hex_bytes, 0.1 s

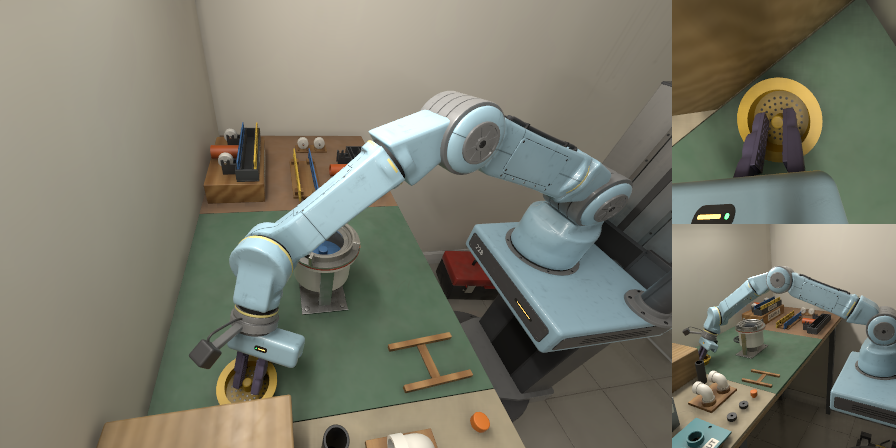R -101 486 191, -15 83 -54, -96 0 26, 18. Camera 513, 5 65 76, 100 -8 0

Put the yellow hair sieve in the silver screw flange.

8097FD807800800800E35
